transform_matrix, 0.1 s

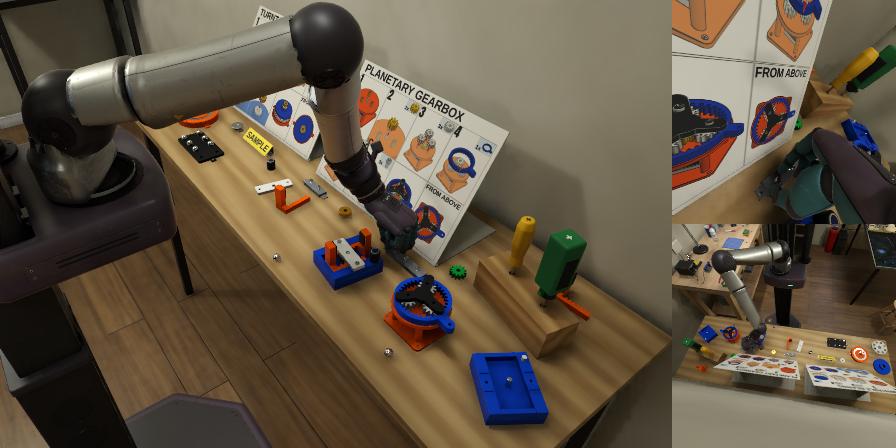R 554 -135 25, 0 0 -100, 50 -87 0, 7, tips 15 31 124, 16 62 125, 6 44 74, -10 40 66, -21 39 59. Base. Camera -17 -722 762, 44 62 -64, 82 -58 0
matrix: 0.865 0.502 0.000 0.554 0.502 -0.865 0.002 -0.135 0.001 -0.001 -1.000 0.025; gripper: 0.007; thumb: 0.015 0.031 0.124; index: 0.016 0.062 0.125; middle: 0.006 0.044 0.074; ring: -0.010 0.040 0.066; little: -0.021 0.039 0.059
base: 0.000 0.000 0.000

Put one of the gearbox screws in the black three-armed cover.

matrix: 0.865 0.502 0.000 0.554 0.502 -0.865 0.001 -0.135 0.001 -0.001 -1.000 0.024; gripper: 0.006; thumb: 0.015 0.033 0.124; index: 0.016 0.060 0.125; middle: 0.006 0.044 0.073
